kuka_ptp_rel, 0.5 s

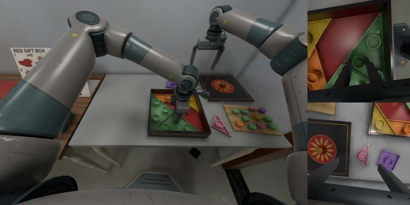R joints 100 28 -91 61 -85 98 -147, 761 -261 938, 1 -2 -100, 0 100 -2, 128. L joints 106 2 -107 111 -81 70 16, 443 -93 817, 0 0 -100, -100 -3 0, 40. Torso joints 568. Base. Camera 135 4 1290, 66 5 -75, 7 -100 0

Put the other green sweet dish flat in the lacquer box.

R: PTP_REL {A1 -1.39, A2 -0.69, A3 1.63, A4 -0.31, A5 -1.31, A6 0.10, A7 0.33}
L: GRIP(25.1)
